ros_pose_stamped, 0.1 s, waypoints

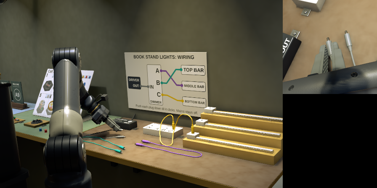R 538 245 37, 42 -56 -72, -81 -59 -1, 10. Base. Camera -545 -829 497, 75 63 -20, 63 -77 -7
pose: {position: {x: 0.5381, y: 0.2447, z: 0.0373}, orientation: {x: 0.824, y: -0.423, z: 0.338, w: 0.167}}
gripper: {position: 0.0102}
base: {forward: 0.0000, left: 0.0000, turn_left: 0.000}

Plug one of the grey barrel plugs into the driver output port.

pose: {position: {x: 0.5337, y: 0.2460, z: 0.0844}, orientation: {x: 0.821, y: -0.479, z: 0.270, w: 0.155}}
gripper: {position: 0.0002}
base: {forward: 0.0000, left: -0.0005, turn_left: 0.000}
